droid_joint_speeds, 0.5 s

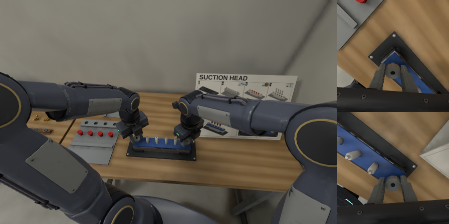R joints -41 43 3 93 -20 60 -3, 390 77 76, 1 0 -100, 86 -51 1, 30. L joints -7 4 -13 124 -25 52 67, 329 281 75, 0 1 -100, 85 -52 0, 29. Torso joints 446. Base. Camera 44 28 633, 63 24 -74, 36 -93 0

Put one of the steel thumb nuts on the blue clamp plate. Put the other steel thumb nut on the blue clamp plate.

[0.01, 0.00, 0.01, 0.00, 0.01, 0.00, -0.01, 0.99, 0.00, 0.00, 0.00, 0.00, 0.00, 0.00, 0.00, 1.00, 0.000, 0.000, 0.000, 0.000]
